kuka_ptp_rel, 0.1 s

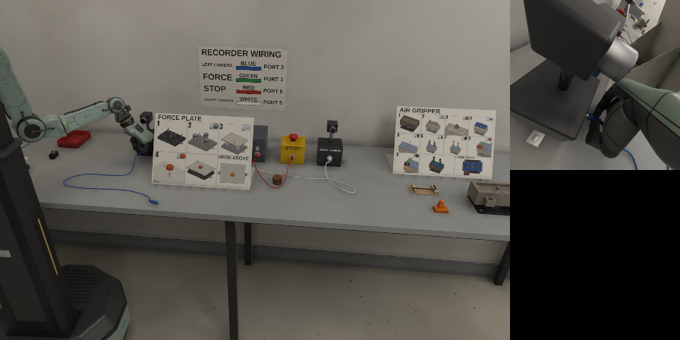R joints 49 3 95 -18 -77 52, 369 -387 855, 10 16 -98, -14 -98 -17, 1, tips 22 40 128, 25 67 130, 8 53 76, -13 51 68. Torso joints 783. Base. Camera -1243 -957 1720, 86 3 -51, 3 -100 0

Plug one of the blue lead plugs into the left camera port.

PTP_REL {A1 -0.20, A2 0.17, A3 -0.22, A4 -0.08, A5 -0.02, A6 0.20}
GRIP(0.0)
